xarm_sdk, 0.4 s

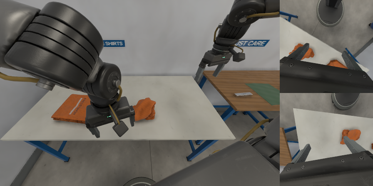R 407 -484 451, 0 0 -100, 0 100 0, 110. L 316 -5 399, 0 0 -100, 0 100 0, 110. Base. Head -20 43. Camera 128 -28 725, 69 -25 -68, -34 -94 0
right.set_servo_cartesian([407.0, -484.4, 450.8, 180.0, 0.0, -180.0])
right.set_gripper_position(850)
left.set_servo_cartesian([316.4, -4.9, 399.4, 180.0, 0.0, -180.0])
left.set_gripper_position(850)
base.move(0.0, 0.0, 0.0)
head.move(-19.9, 43.0)

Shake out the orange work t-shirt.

right.set_servo_cartesian([406.8, -485.6, 450.6, 180.0, 0.0, -180.0])
left.set_servo_cartesian([316.6, -5.1, 399.6, 180.0, 0.0, -180.0])
base.move(35.0, -1.3, -4.8)
